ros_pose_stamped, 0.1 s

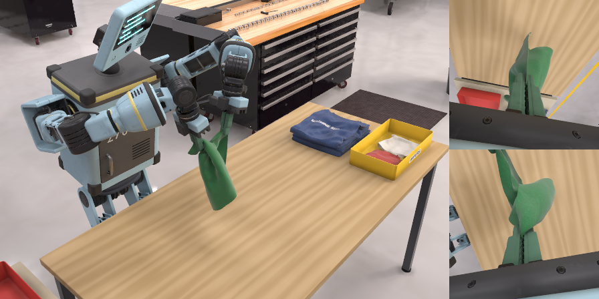R 495 -22 421, -1 25 -97, 100 -8 -3, 3. L 497 95 425, 0 -30 -96, 100 1 0, 2. Base. Camera 1406 -871 1138, -59 63 -51, 74 68 -2
right_pose: {position: {x: 0.4950, y: -0.0221, z: 0.4207}, orientation: {x: -0.730, y: -0.671, z: -0.083, w: 0.098}}
right_gripper: {position: 0.0034}
left_pose: {position: {x: 0.4974, y: 0.0955, z: 0.4255}, orientation: {x: 0.694, y: 0.704, z: -0.105, w: 0.107}}
left_gripper: {position: 0.0020}
base: {forward: 0.0000, left: 0.0000, turn_left: 0.000}

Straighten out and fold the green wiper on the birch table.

right_pose: {position: {x: 0.4949, y: -0.0221, z: 0.4207}, orientation: {x: -0.730, y: -0.671, z: -0.082, w: 0.099}}
right_gripper: {position: 0.0404}
left_pose: {position: {x: 0.4973, y: 0.0955, z: 0.4255}, orientation: {x: 0.694, y: 0.704, z: -0.106, w: 0.106}}
left_gripper: {position: 0.0000}
base: {forward: -0.0001, left: 0.0002, turn_left: 0.000}
